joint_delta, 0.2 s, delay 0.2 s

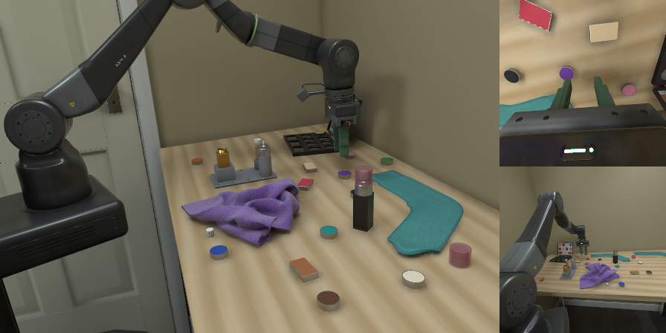R joints 21 61 50 0 68 9, 664 -309 63, 2 -1 -100, 51 86 0, 38. Torso joints 429. Base. Camera -64 -1005 391, 52 79 -34, 82 -57 -8

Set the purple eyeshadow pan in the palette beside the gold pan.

R528513505499490471500 B500500500
